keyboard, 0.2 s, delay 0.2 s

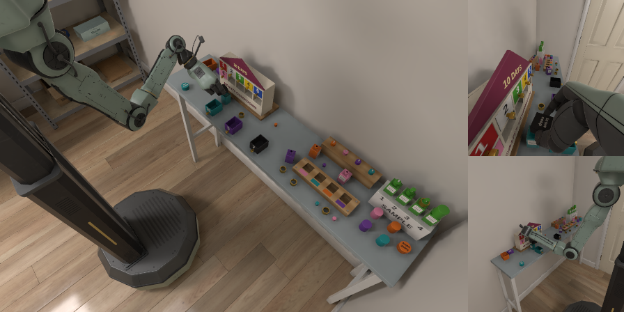R -80 903 966, 43 87 24, 48 0 -88, 20, tips 20 29 148, 20 82 150, 8 54 76, -14 51 67. Base. Camera 1008, -2 83 55, 100 2 0

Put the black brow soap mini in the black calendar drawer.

> d26 f3 s42 q1 x15
